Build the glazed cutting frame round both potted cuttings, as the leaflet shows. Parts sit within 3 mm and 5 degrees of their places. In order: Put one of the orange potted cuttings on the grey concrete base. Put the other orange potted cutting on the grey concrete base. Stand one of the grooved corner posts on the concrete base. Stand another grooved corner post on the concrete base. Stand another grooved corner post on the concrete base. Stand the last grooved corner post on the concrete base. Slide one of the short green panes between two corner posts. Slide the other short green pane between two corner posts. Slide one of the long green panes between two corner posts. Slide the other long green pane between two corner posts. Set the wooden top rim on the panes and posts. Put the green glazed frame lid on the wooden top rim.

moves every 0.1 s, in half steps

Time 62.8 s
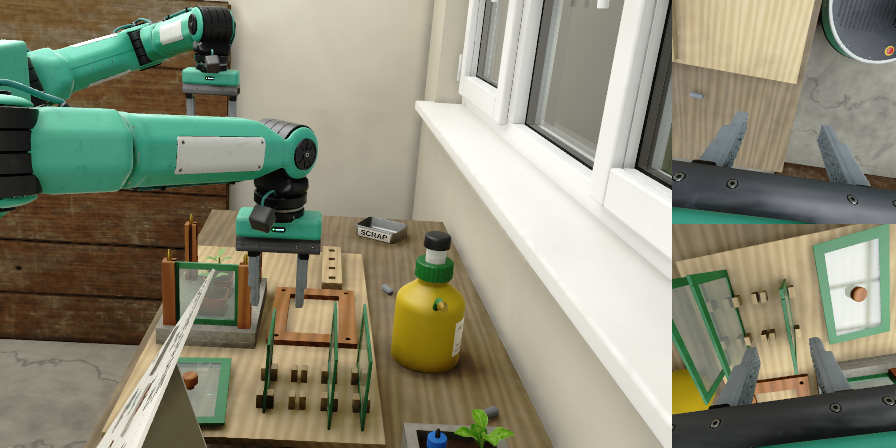C519 R486602465501600500400501500050e423536397 L440574603500600501400500499070e385537675

hold
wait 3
R498498500
R498498502
hold
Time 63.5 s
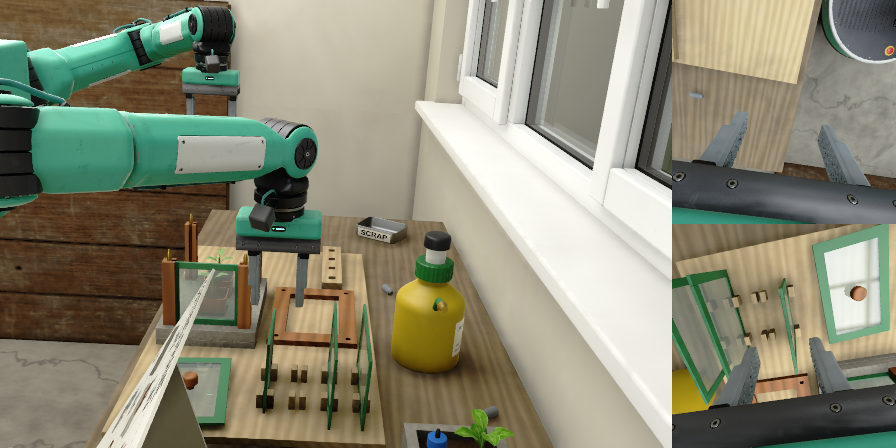C519 R486602465501600500400501500050e423536397 L440574603500600501400500499070e385537675

hold
hold
R490516499500500500476
R484534500
R482546498
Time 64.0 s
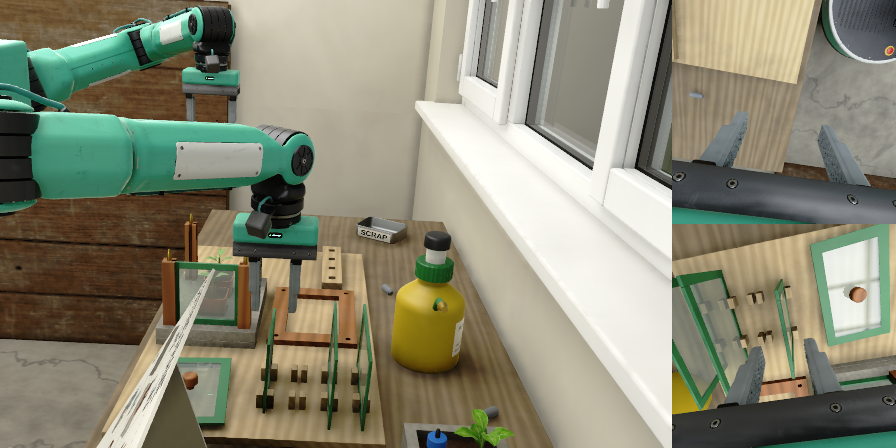C519 R485605465501600500400501500029e423538396 L440574603500600501400500499070e385537675

R486548499
R492544499
R496534500
R498520500
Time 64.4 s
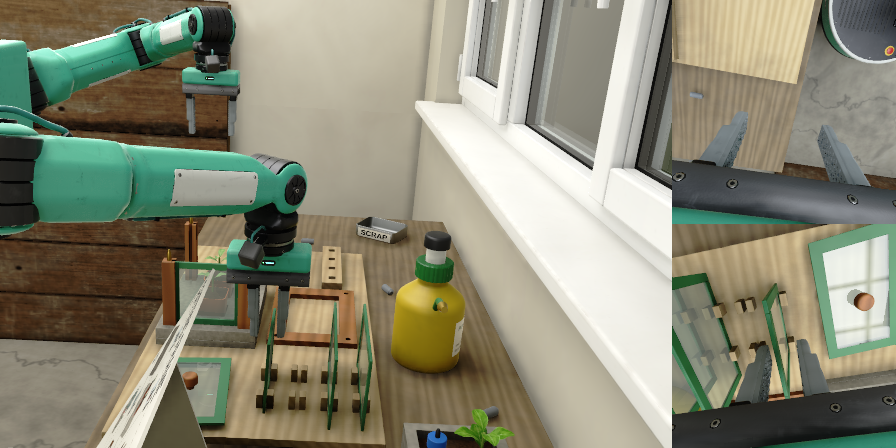C519 R483614465501600500400501500026e423542396 L440574603500600501400500499070e385537675

R498510500500500500474
hold
hold
hold
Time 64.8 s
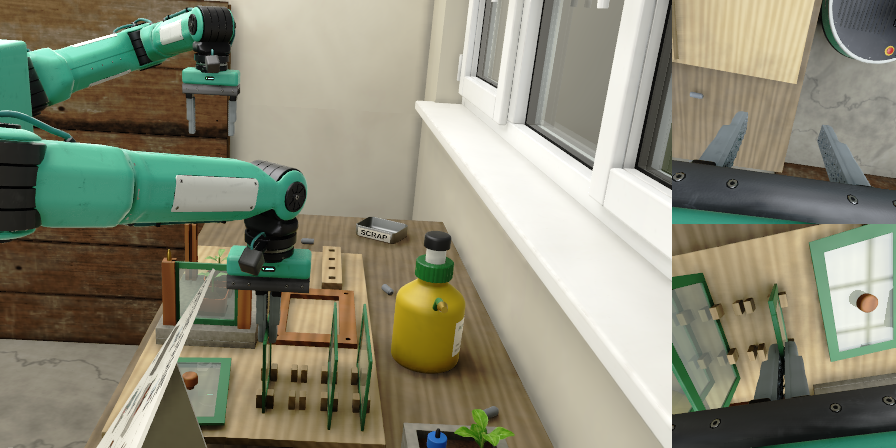C519 R483616465501600500400501500003e424543396 L440574603500600501400500499070e385537675

R496492498
R496468498
R496436502500496500500
R492406517500484500500e501458510
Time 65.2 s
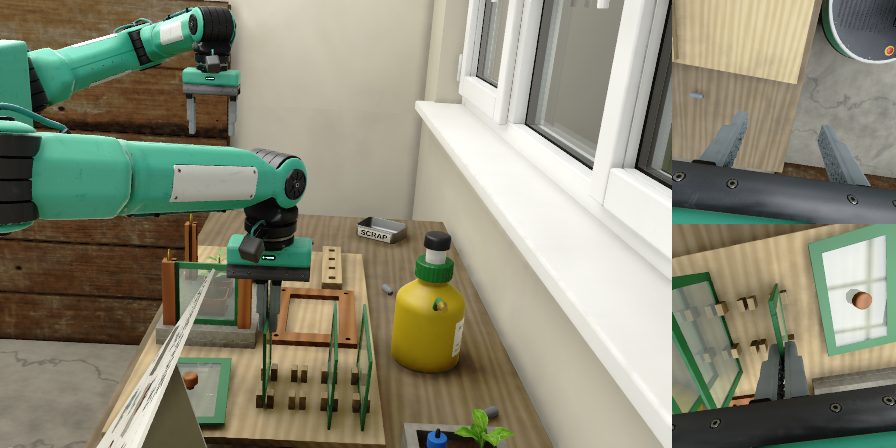C519 R483610465501600500400501499003e423540396 L440574603500600501400500499070e385537675

R487386533500468500500e504448518
R482378548500454500500e508448525
R479382556500446500500e513452533
R476392569500440500500e518454542
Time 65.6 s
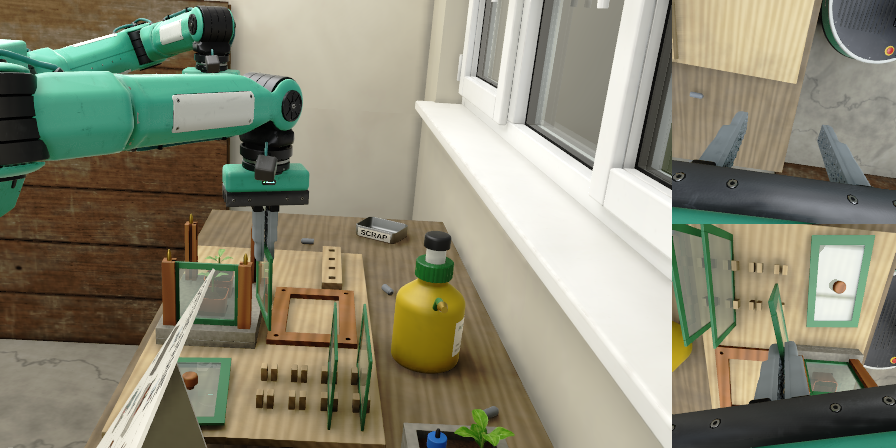C519 R480586474501600500405501469003e424529400 L440574603500600501400500499070e385537675

R472406581500438500500
R463438600500440500500
R459470614500440500500
R455490621500442500500
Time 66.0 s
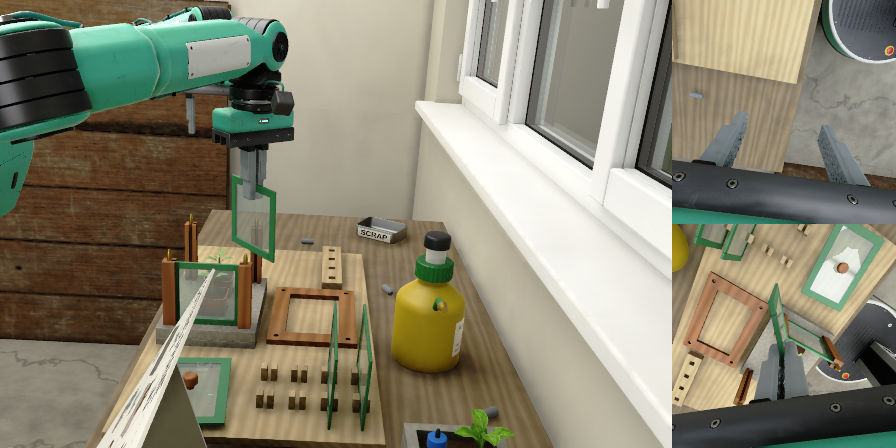C519 R473572495501600500428501431003e430523412 L440574603500600501400500499070e385537675

R455494623500442500500e541490591
R453496623500444502500e537492595
R453496623502444502500e534494601
R455498621502444500500
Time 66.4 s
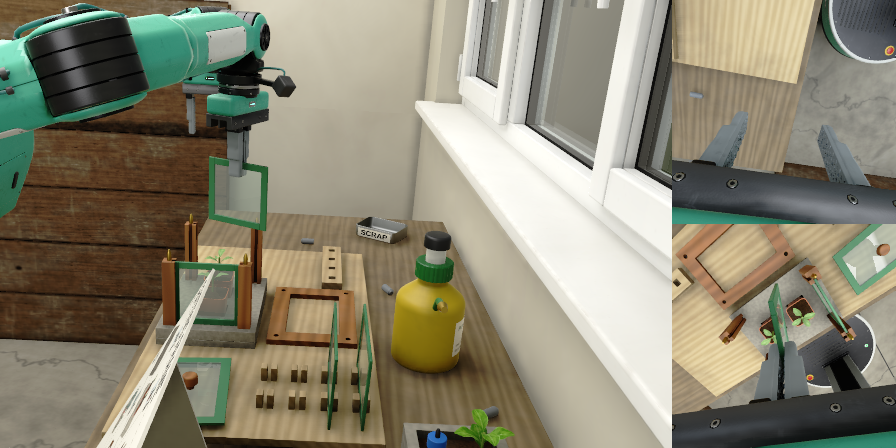C519 R464571521500600500462500407003e438521432 L440574603500600501400500499070e385537675

R459496614502446500500
R463502596500452500500
R471508575500462500500
R482518544502478500500
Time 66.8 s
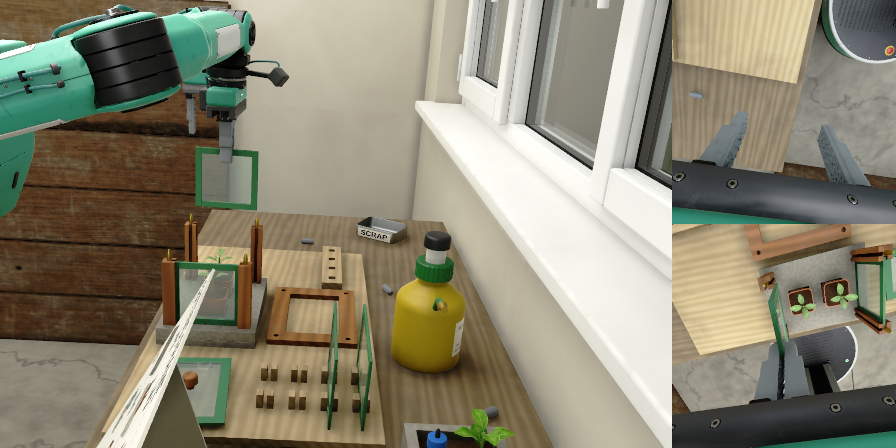C519 R457572543500600499497499400003e442522451 L440574603500600501400500499070e385537675

R490526517
R496518500
hold
hold
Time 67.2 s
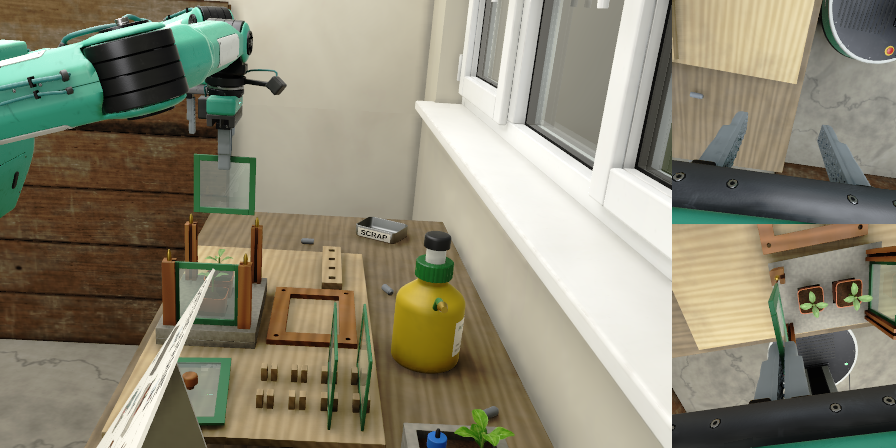C519 R456576545500600500500500400003e443524453 L440574603500600501400500499070e385537675

hold
R498500498
R500502496
R500504496
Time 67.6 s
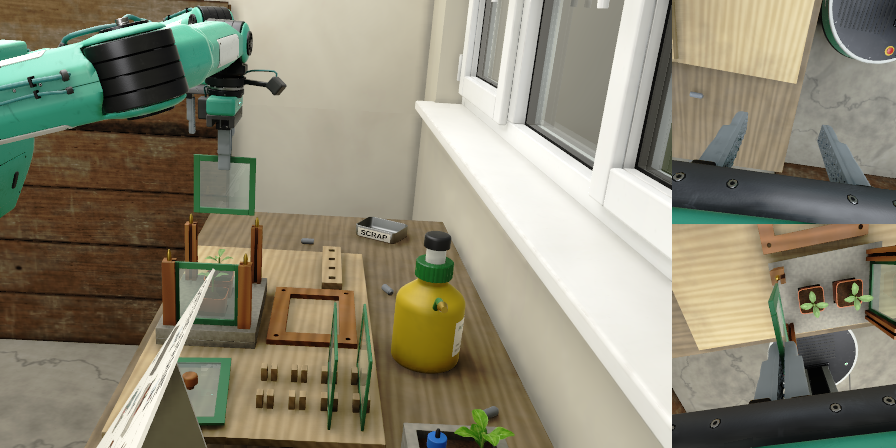C519 R456576545500600500500500400003e443524453 L440574603500600501400500499070e385537675

R498506496
R496508498
R498510498
R498510498
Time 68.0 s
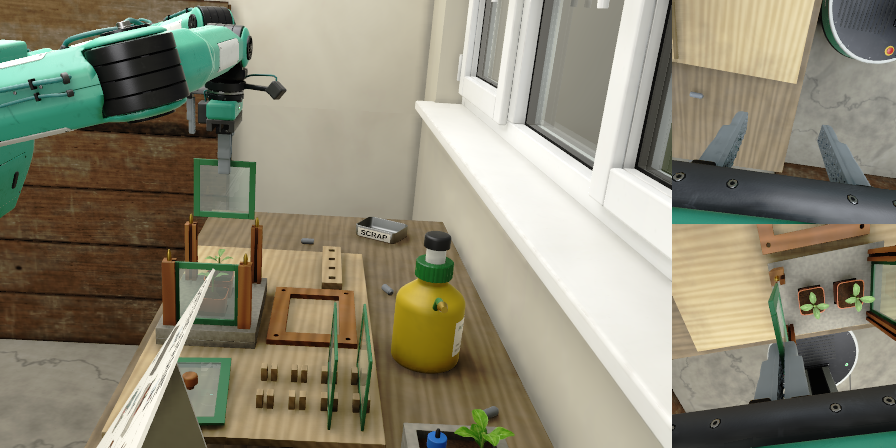C519 R456578545500600500500500400003e443525453 L440574603500600501400500499070e385537675

R498510496
R498508496
R498508498
R498510498
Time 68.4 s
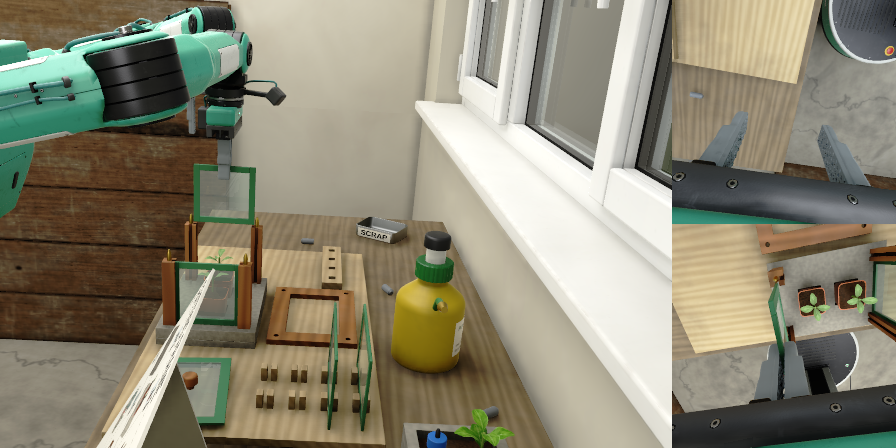C519 R456580545500600500500500400003e443526453 L440574603500600501400500499070e385537675

R498510498
R498508498
R498504498
hold
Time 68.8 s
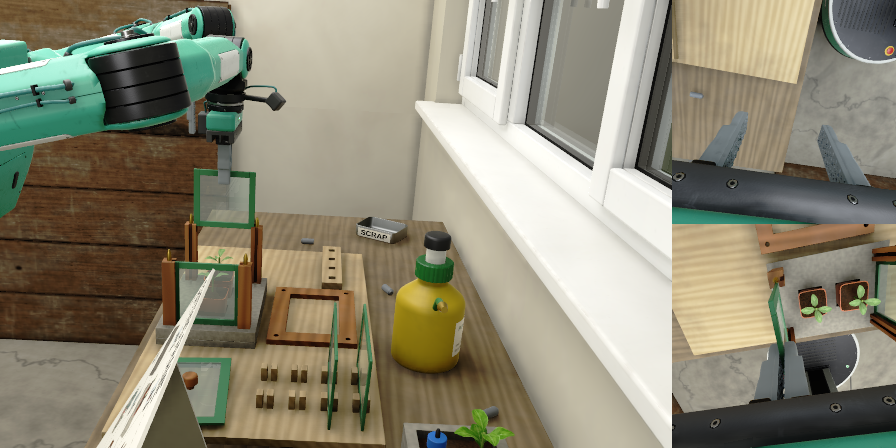C519 R456582545500600500500500400003e444527453 L440574603500600501400500499070e385537675

hold
R498520498
R498542498
R498554496e506524503
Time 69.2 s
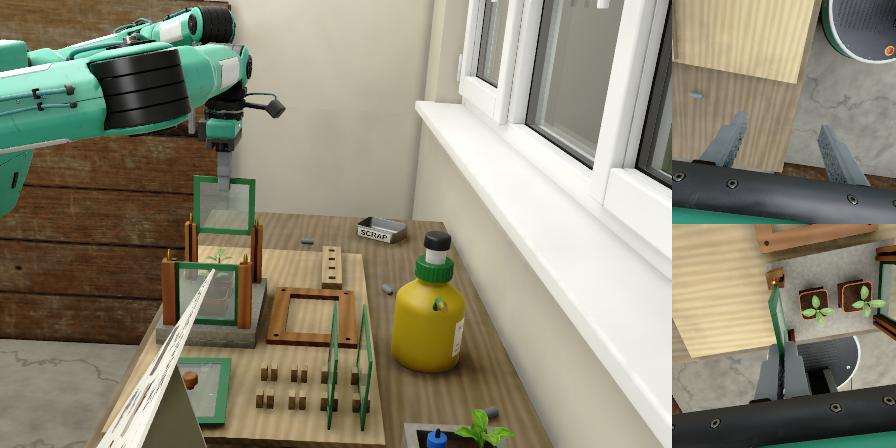C519 R456587545500600500500500400003e444530453 L440574603500600501400500499070e385537675

R498554496
R498556498
R498554498
R498552498
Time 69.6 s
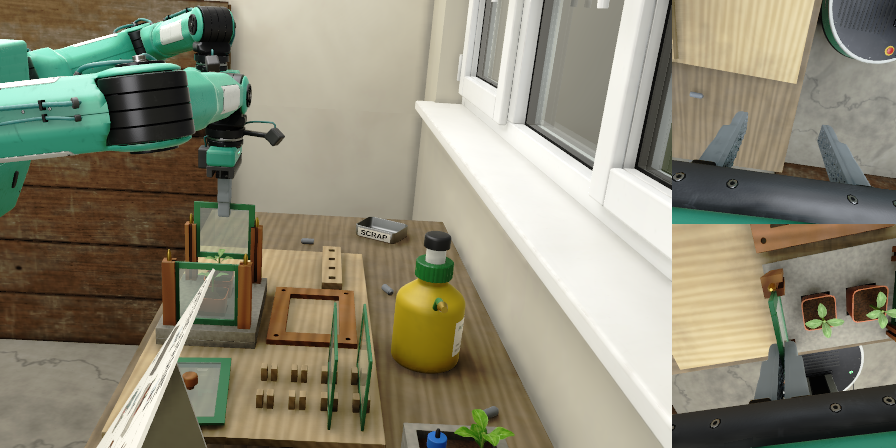C519 R456599545500600500500500400003e445535453 L440574603500600501400500499070e385537675

R498546498500500498500
R498538498
R498526498
R498514498
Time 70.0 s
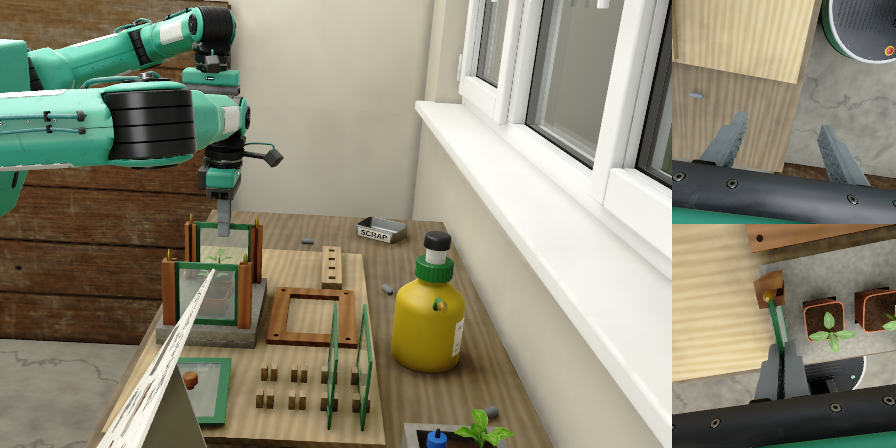C519 R456608545501600500500500400003e446540454 L440574603500600501400500499070e385537675

R498506498500500500517
hold
hold
hold
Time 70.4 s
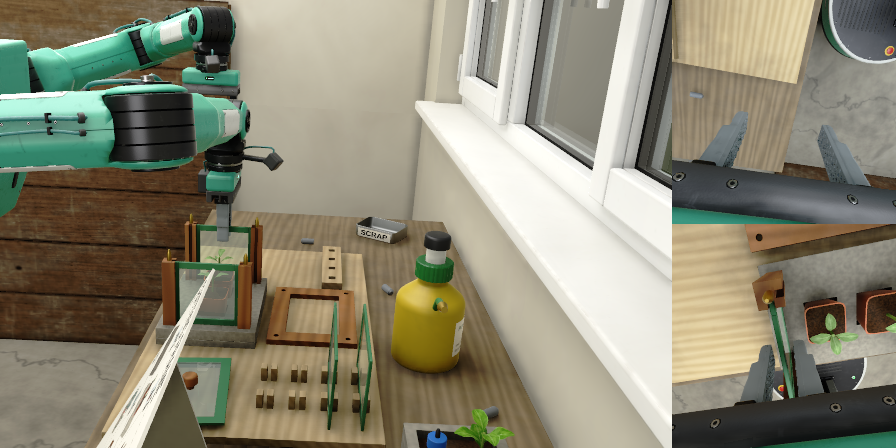C519 R456609545501600500500500400020e446540454 L440574603500600501400500499070e385537675

R498494498
R500470496
R507446489500504500500
R530448457500522500500
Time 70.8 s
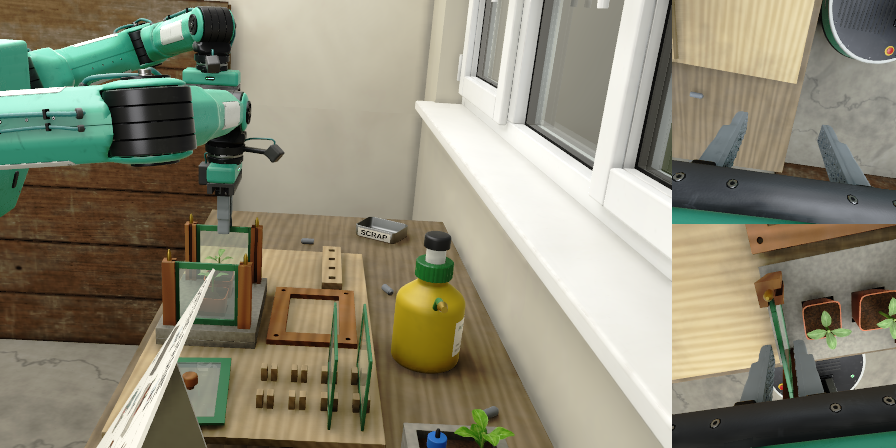C519 R457603544501600500499500400020e446538453 L440574603500600501400500499070e385537675

R555468422500542500530
R573488399502552500500e486492421
R578498394500556500500
R578500396500556500500
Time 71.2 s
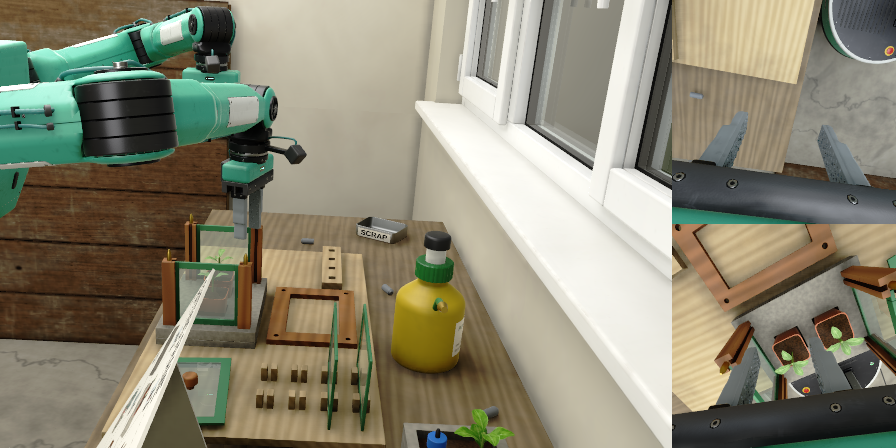C519 R471600526501600500465500406050e443535437 L440574603500600501400500499070e385537675

R576500396500556498500
R576502394500556498500
R576502394500556500500
R577502396500554500500
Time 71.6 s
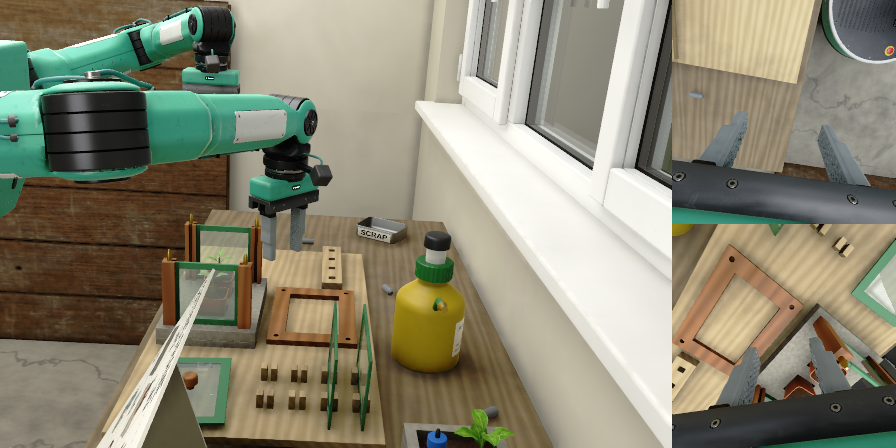C519 R487600504501600500430500428050e439537424 L440574603500600501400500499070e385537675

R578502396500554498500e487506465
R576502394500556498500e489502473
R576502394500556500500
R573500401500552500500
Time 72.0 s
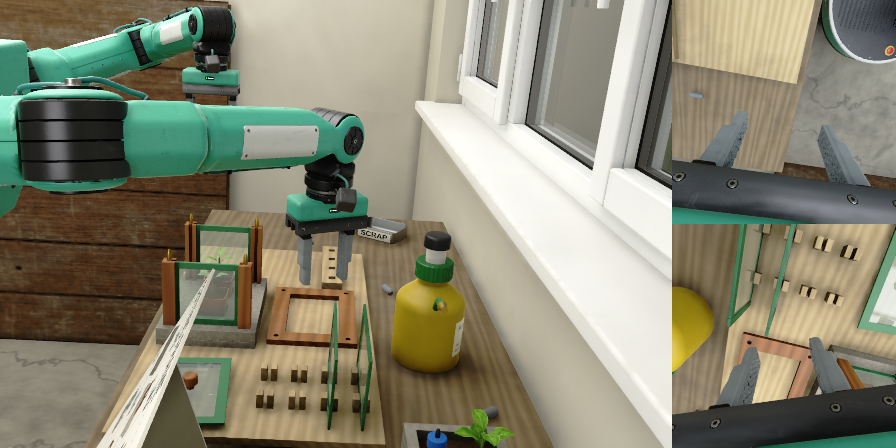C519 R504601482501600500407501462050e437538418 L440574603500600501400500499070e385537675

R567502407498548500500
R557502422498542498500
R546502437500534498500
R532500457500524498500
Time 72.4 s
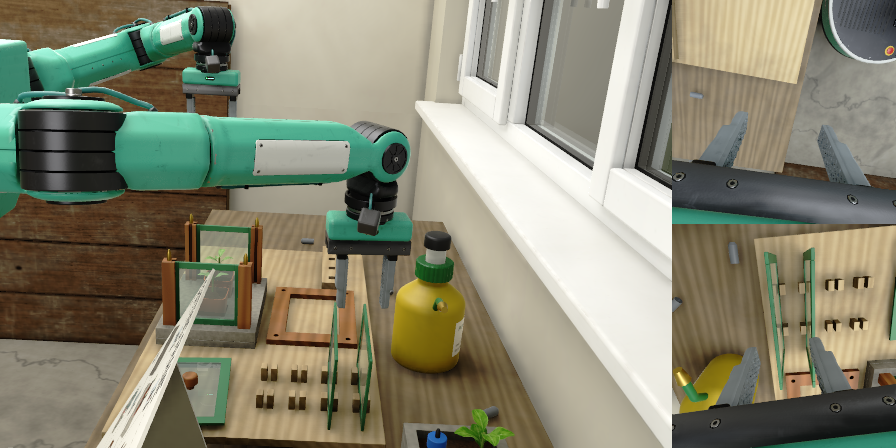C519 R517601465500600500400500493050e437540417 L440574603500600501400500499070e385537675

R519498470500516498500
R509498485
hold
R498498500500500500500
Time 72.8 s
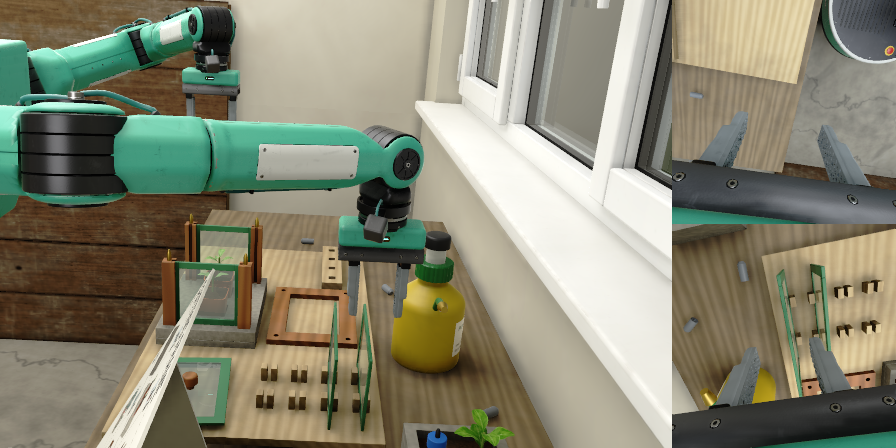C519 R520602461501600500400501500050e437541417 L440574603500600501400500499070e385537675

hold
R496500502500500500476
R491514511
R484530518
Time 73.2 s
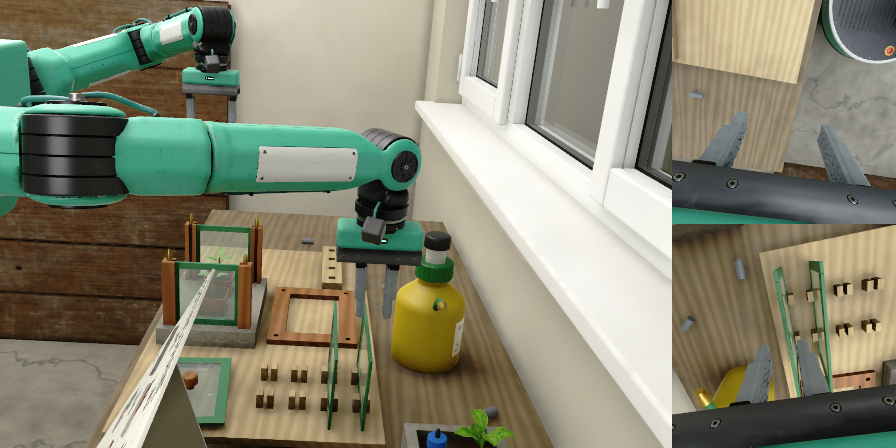C519 R519604463501600500400501500026e437541418 L440574603500600501400500499070e385537675

R484542520
R485548515
R491544507
R496534500
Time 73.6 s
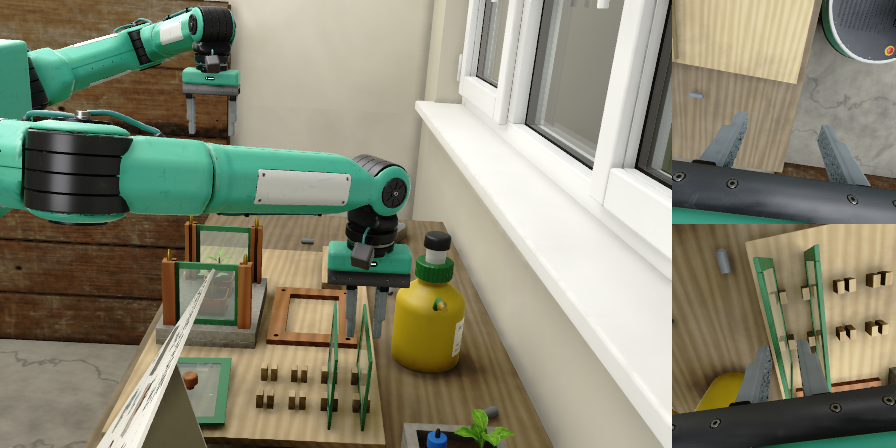C519 R517613465501600500400501500026e437545417 L440574603500600501400500499070e385537675

R498522498
R498510500
R498502500
hold
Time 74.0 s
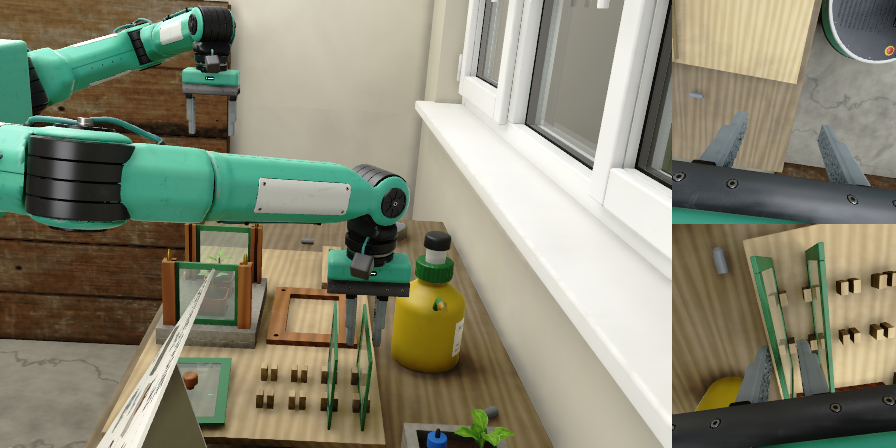C519 R517616465501600500400501500026e438547418 L440574603500600501400500499070e385537675

R498498498500500500474
hold
hold
hold
R496494498
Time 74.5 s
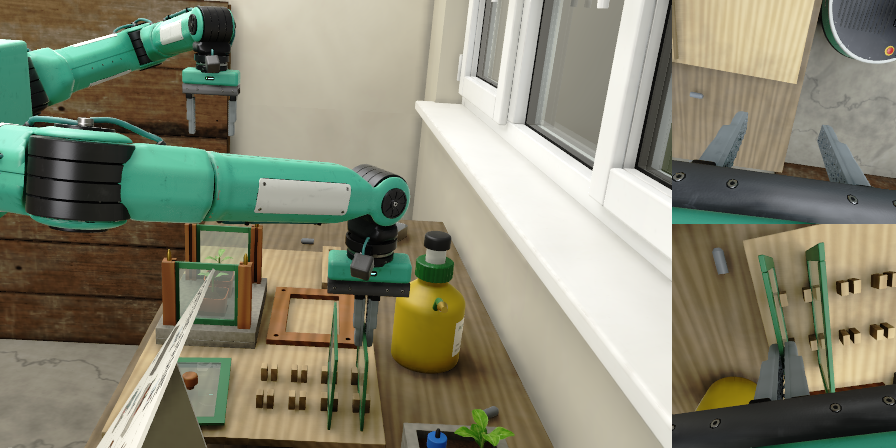C519 R517616465501600500400501500003e438547418 L440574603500600501400500499070e385537675

R496470498
R496440500
R489412509e499456506
R480400520e497448506
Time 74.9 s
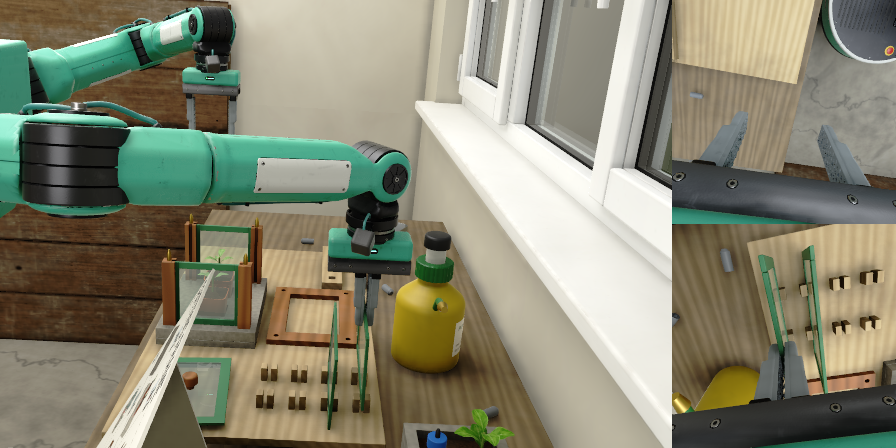C519 R516605466501600500400501500003e437541417 L440574603500600501400500499070e385537675

R473398533e495446509
R464406544e495456509
R451422557e497462510
R442440568
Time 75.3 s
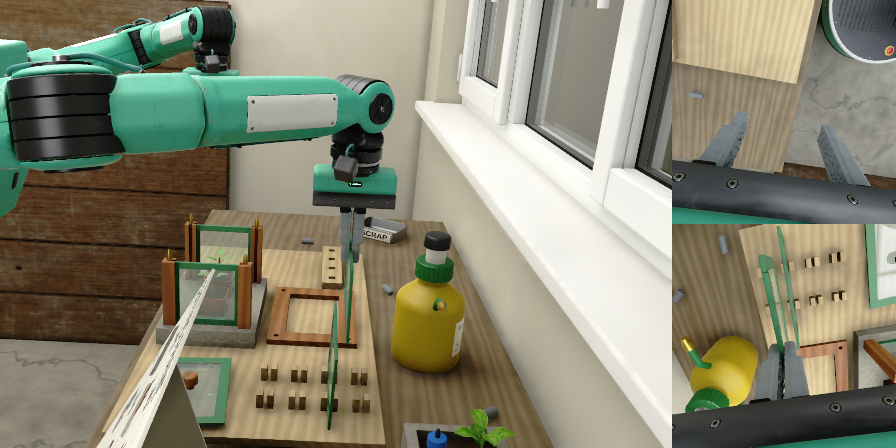C519 R509586475501600500400501500003e435531418 L440574603500600501400500499070e385537675

R435458577
R431468581
R430474583
R430474583
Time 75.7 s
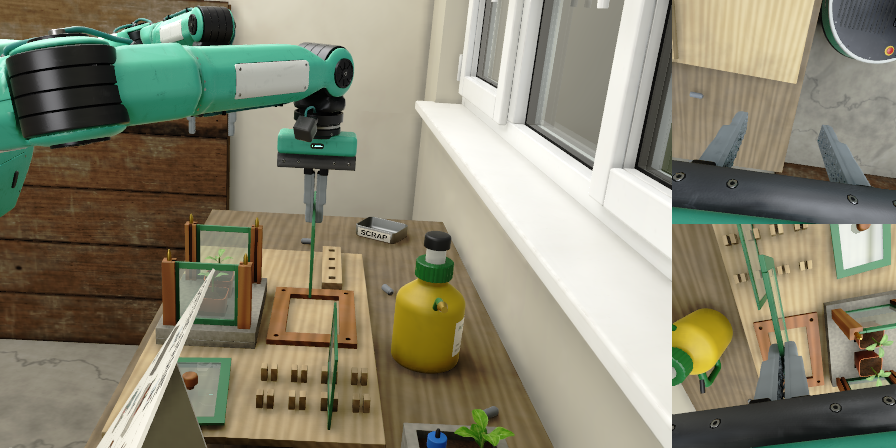C519 R495579492501600500400501500003e435526421 L440574603500600501400500499070e385537675

R430474583
R429474581e506474540
R429476581
R433476579
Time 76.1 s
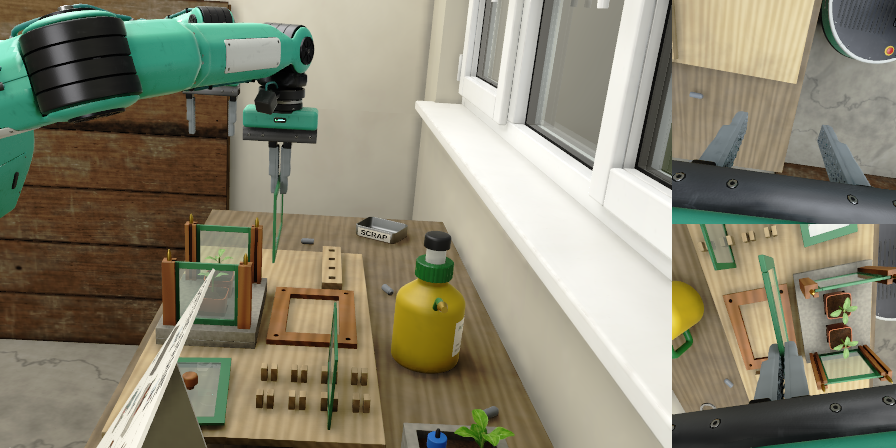C519 R481574510501600500400501500003e436520428 L440574603500600501400500499070e385537675

R440486568
R451498555
R469514533
R485524513
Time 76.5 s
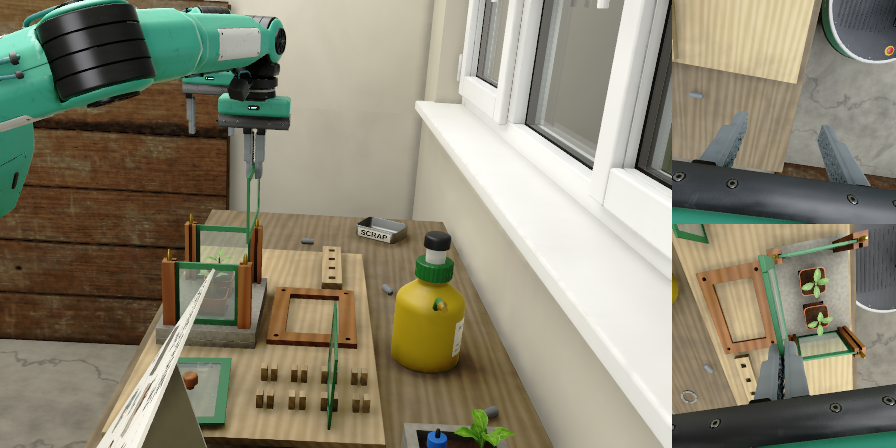C519 R471573522501600499400501500003e438518435 L440574603500600500400500499070e385537675

R496518500
hold
hold
hold
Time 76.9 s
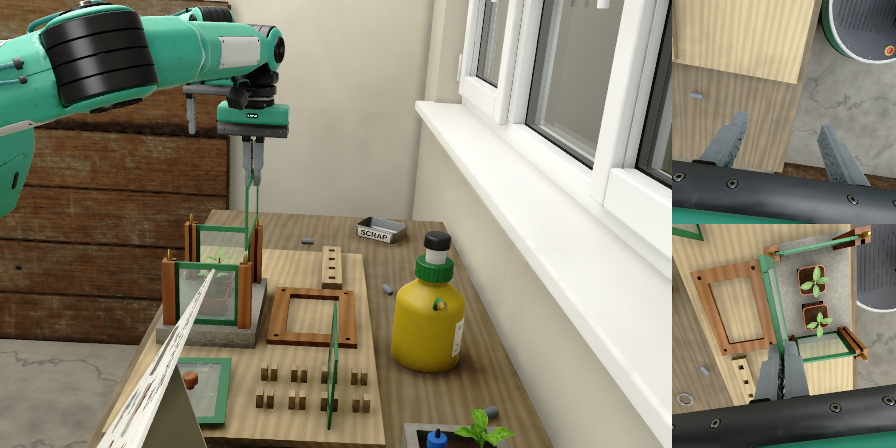C519 R471576523501600500400501500003e438519435 L440574603500600501400500499070e385537675

hold
R498498498
hold
R498500498
R498504498
R498508496
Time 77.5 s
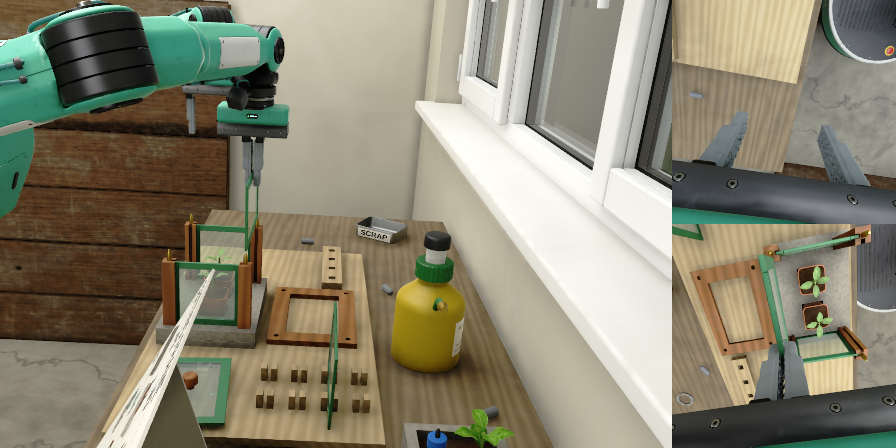C519 R471576523501600500400501500003e438520436 L440574603500600501400500499070e385537675

R498510496
R498510498
R498510498
R498510498500498500500
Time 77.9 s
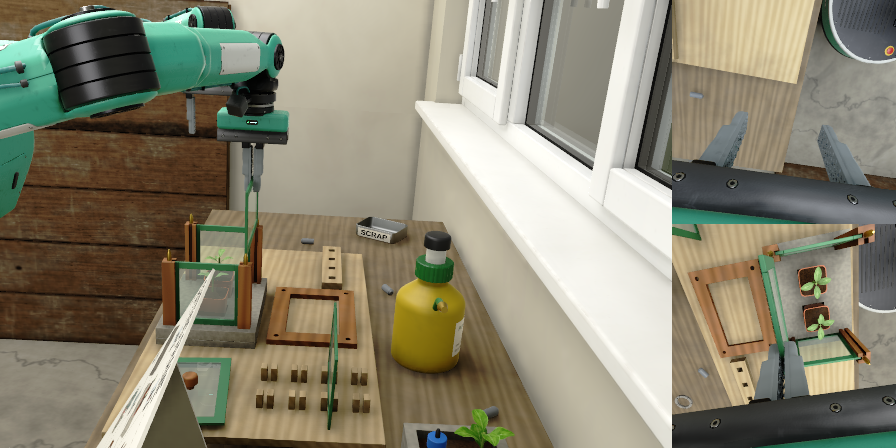C519 R471579523501600500400501500003e439521435 L440574603500600501400500499070e385537675

R498510498
R498510498
R498510498
R498508498
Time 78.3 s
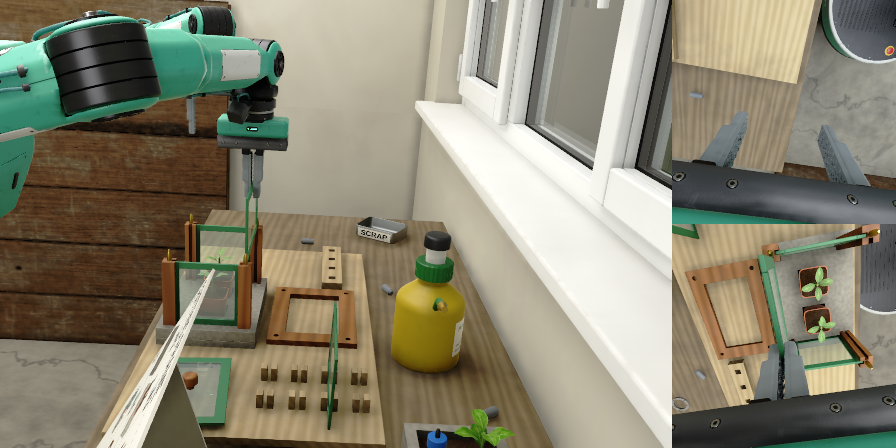C519 R471581523501600500400501499003e439522435 L440574603500600501400500499070e385537675

R498506498
hold
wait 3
R498498496
hold
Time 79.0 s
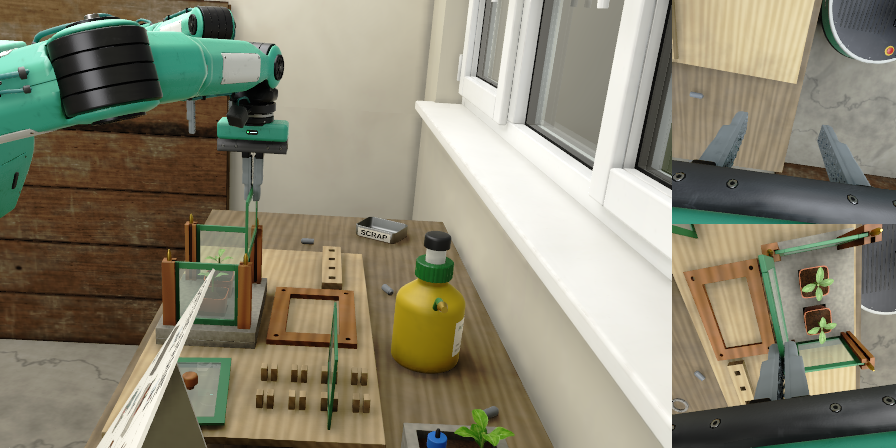C519 R471582523501600500400501499003e439523435 L440574603500600501400500499070e385537675

R498498496
hold
hold
R498520498
R498542498e506516501
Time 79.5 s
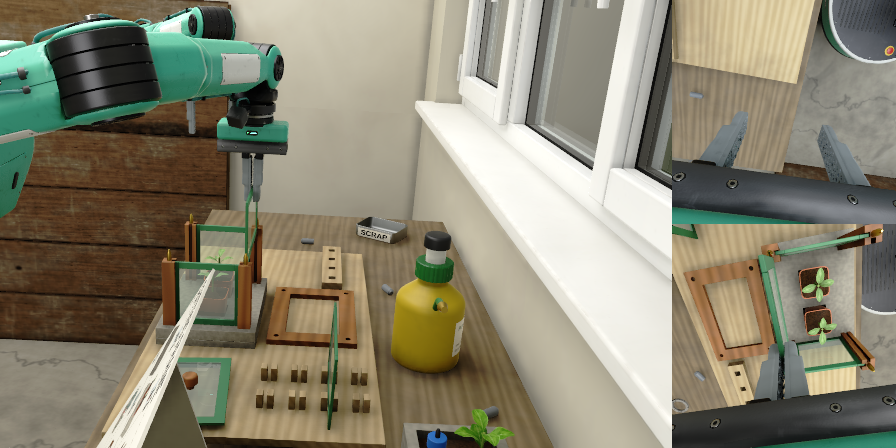C519 R471584522501600500400501499003e440523435 L440574603500600501400500499070e385537675

R498554498
R498552498
R498556498
R498554498
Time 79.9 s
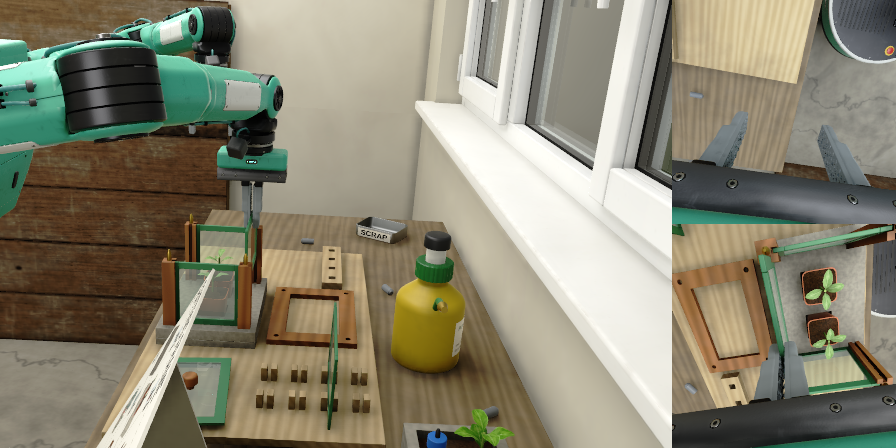C519 R471596522501600499400501499003e441528435 L440574603500600501400500499070e385537675

R498550498
R498548496
R498538498
R498526498
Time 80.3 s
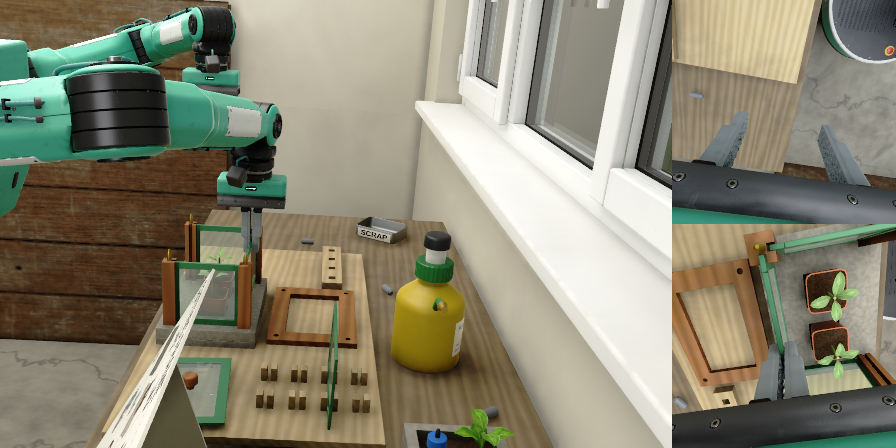C519 R471606522501600500400501499003e442534436 L440574603500600501400500499070e385537675

R498514498
R498506498500500500517
R498502498
hold
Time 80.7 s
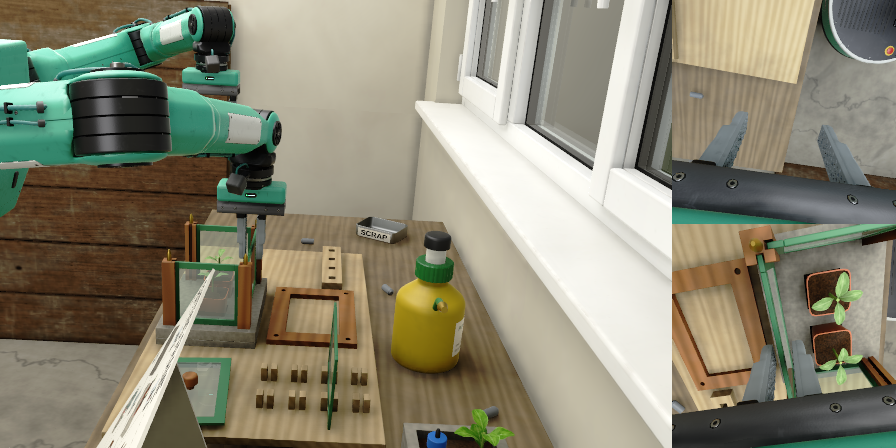C519 R471609522501600500400501499020e443535436 L440574603500600501400500499070e385537675

hold
R500494498
R500472496
R501448492
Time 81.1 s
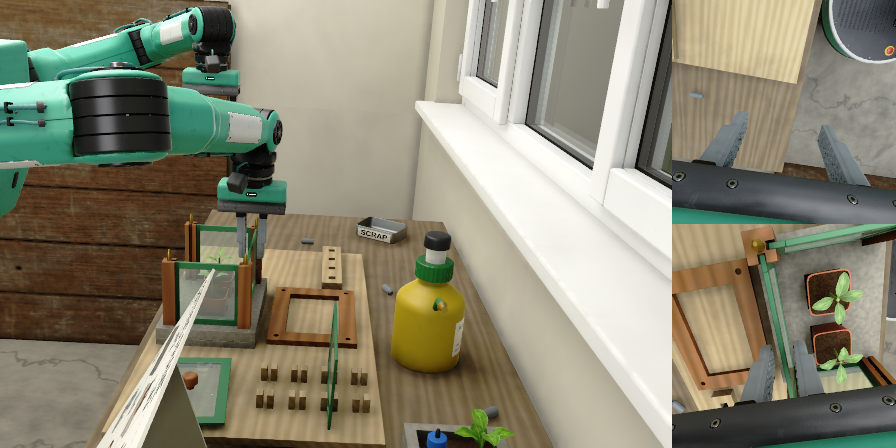C519 R471607522501600499400501499020e443534436 L440574603500600501400500499070e385537675

R515440468
R531444445500500500530
R545458423e481484454
R550472417e479488450
